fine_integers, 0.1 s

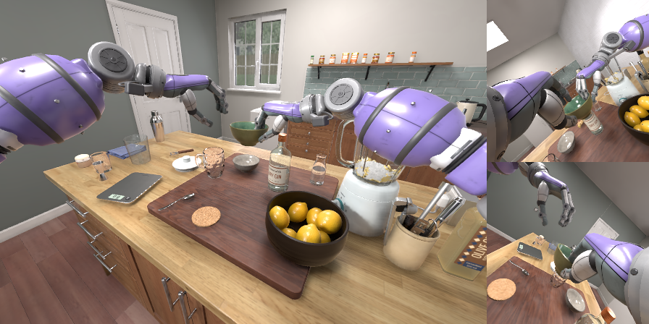R 666 -26 313, 31 43 -85, 48 70 53, 0, tips 17 39 124, 20 54 126, 4 51 125, -12 55 121. L 636 90 376, 32 -46 -83, -48 68 -56, 34, tips 15 -23 124, 21 -71 125, 4 -71 125, -12 -72 122. Head 2 26. Camera 160 4 478, 90 3 -44, 4 -100 0
66567,-2602,31266,8551,27347,7813,0,1684,3936,12437,1965,5430,12580,447,5141,12510,-1200,5474,12132,63618,9001,37566,-8631,27142,-8298,3362,1481,-2254,12416,2106,-7118,12525,420,-7114,12520,-1218,-7165,12183,352,4547

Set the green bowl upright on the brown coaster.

66570,-2625,31311,8542,27329,7849,0,1999,7437,10586,1957,3167,11490,457,4282,12019,-1157,5186,11980,64856,7269,36444,-8713,27327,-8018,2889,1481,-2654,12416,2106,-6929,12525,420,-7014,12520,-1218,-6975,12183,335,4549
